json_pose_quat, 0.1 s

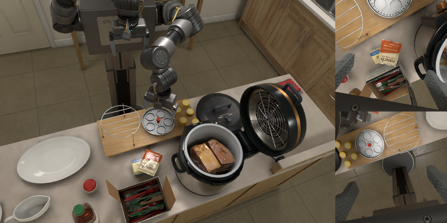R 462 0 624, 0 0 -100, 0 -100 0, 107. L 609 95 406, -1 0 -100, 57 82 -1, 110. Base. Camera 1151 -90 1245, -52 21 -82, 24 97 10
{"right": {"position": [0.462, 0.000, 0.624], "rotation": [0.000, -1.000, -0.002, -0.001], "gripper": 0.107}, "left": {"position": [0.609, 0.095, 0.406], "rotation": [0.004, -0.300, -0.954, 0.002], "gripper": 0.110}, "base": [0.000, 0.000, 0.000]}

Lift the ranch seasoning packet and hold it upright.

{"right": {"position": [0.453, -0.022, 0.617], "rotation": [0.008, -1.000, -0.018, -0.010], "gripper": 0.090}, "left": {"position": [0.603, 0.095, 0.387], "rotation": [-0.005, -0.300, -0.954, 0.000]}, "base": [-0.001, 0.000, 0.000]}
